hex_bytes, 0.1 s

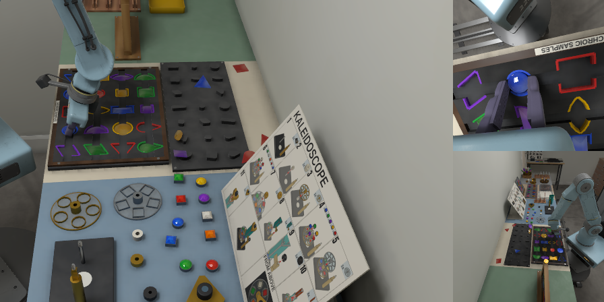R -321 844 988, -39 92 -6, -16 -1 99, 28. Base. Camera 1672, 6 68 73, 100 -8 0

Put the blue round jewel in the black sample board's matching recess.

7FA7FA810800800800AF7800800800
